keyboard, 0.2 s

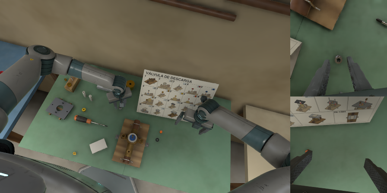R 327 888 267, 0 100 0, 93 0 -37, 128. L -58 991 425, 0 100 0, -93 0 -37, 42. Base. Camera 1037, 9 89 45, 100 -10 0

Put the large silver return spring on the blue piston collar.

L> f9 w1
